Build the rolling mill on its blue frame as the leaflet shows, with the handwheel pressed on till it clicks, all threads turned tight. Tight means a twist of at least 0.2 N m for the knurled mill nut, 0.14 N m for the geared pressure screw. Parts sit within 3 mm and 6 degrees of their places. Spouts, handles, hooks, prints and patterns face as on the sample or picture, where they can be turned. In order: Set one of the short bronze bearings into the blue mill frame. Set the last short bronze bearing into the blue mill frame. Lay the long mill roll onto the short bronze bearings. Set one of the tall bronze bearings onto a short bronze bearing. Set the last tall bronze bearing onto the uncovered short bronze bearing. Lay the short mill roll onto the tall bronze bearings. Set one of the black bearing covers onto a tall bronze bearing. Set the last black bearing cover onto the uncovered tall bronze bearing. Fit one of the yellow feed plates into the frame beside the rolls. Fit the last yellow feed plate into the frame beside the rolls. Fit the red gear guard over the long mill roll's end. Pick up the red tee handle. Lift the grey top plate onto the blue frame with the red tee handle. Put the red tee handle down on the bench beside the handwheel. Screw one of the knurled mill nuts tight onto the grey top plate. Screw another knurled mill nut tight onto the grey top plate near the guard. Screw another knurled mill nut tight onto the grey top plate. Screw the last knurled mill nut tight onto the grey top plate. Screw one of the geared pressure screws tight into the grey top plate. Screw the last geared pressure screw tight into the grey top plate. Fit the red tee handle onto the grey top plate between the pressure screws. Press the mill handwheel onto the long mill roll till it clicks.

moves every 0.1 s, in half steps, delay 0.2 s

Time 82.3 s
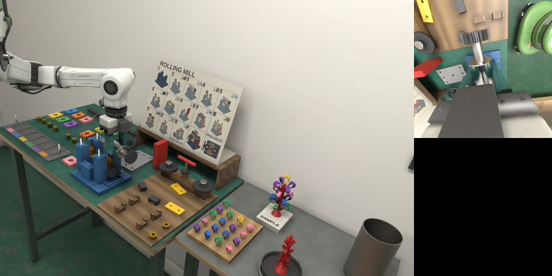C527 R436639494500600500439500421042e356590513

R427488563e416476477
R451510543e442492479
R476524520e474506484
R492516505e491508492
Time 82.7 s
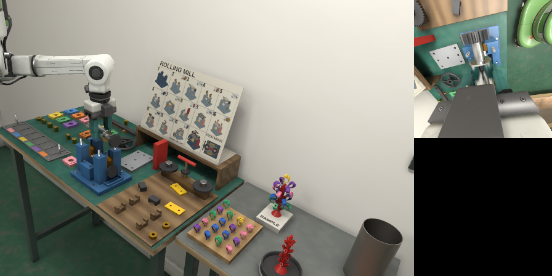C527 R421638507500600500439500421042e339585509

R497502501e497502498
R500494500e502498501
Re502498501
hold
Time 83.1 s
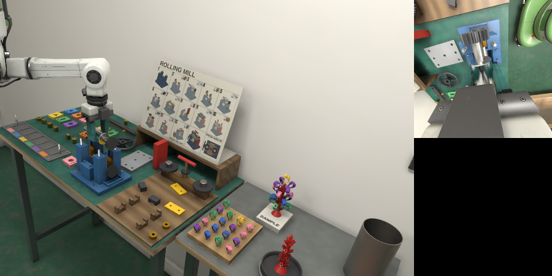C527 R420641507500600500439500421042e338587508

hold
R500514500500502500500
R500536500502504501500
R501552498
R501556498
